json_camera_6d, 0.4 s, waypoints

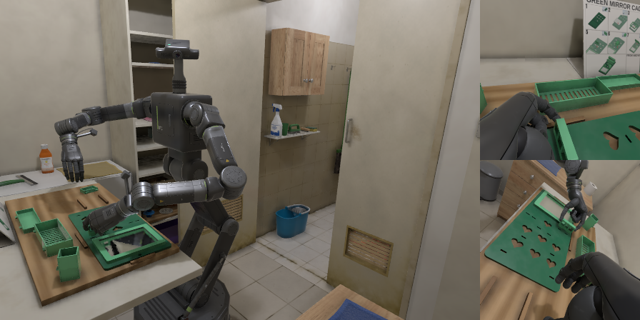R -680 70 1283, -3 97 26, 56 23 -80, 49, tips 15 15 125, 21 79 126, 4 79 125, -12 79 122, -28 82 109. L -490 225 1050, -48 54 69, 76 -15 64, 39, tips 13 -10 124, 15 -82 125, 6 -46 62, -10 -43 56, -22 -42 51. Base. Camera 1426, 3 -97 -26
{"right": {"position": [-0.680, 0.070, 1.283], "rotation": [0.830, -0.122, 0.545, 0.557, 0.230, -0.798], "gripper": 0.049, "thumb": [0.015, 0.015, 0.125], "index": [0.021, 0.079, 0.126], "middle": [0.004, 0.079, 0.125], "ring": [-0.012, 0.079, 0.122], "little": [-0.028, 0.082, 0.109]}, "left": {"position": [-0.490, 0.225, 1.050], "rotation": [-0.449, -0.826, 0.342, 0.757, -0.148, 0.637], "gripper": 0.039, "thumb": [0.013, -0.010, 0.124], "index": [0.015, -0.082, 0.125], "middle": [0.006, -0.046, 0.062], "ring": [-0.010, -0.043, 0.056], "little": [-0.022, -0.042, 0.051]}, "base": [0.000, 0.000, 0.000]}

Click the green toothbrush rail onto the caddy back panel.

{"right": {"position": [-0.680, 0.070, 1.282], "rotation": [0.830, -0.123, 0.544, 0.558, 0.228, -0.798], "gripper": 0.049, "thumb": [0.015, 0.015, 0.125], "index": [0.021, 0.079, 0.125], "middle": [0.004, 0.079, 0.125], "ring": [-0.012, 0.078, 0.121], "little": [-0.028, 0.082, 0.109]}, "left": {"position": [-0.491, 0.224, 1.050], "rotation": [-0.449, -0.826, 0.342, 0.757, -0.148, 0.636], "gripper": 0.024, "thumb": [0.018, -0.049, 0.115], "index": [0.019, -0.044, 0.115], "middle": [0.006, -0.045, 0.063], "ring": [-0.010, -0.043, 0.056], "little": [-0.021, -0.041, 0.051]}, "base": [0.000, 0.000, 0.000]}
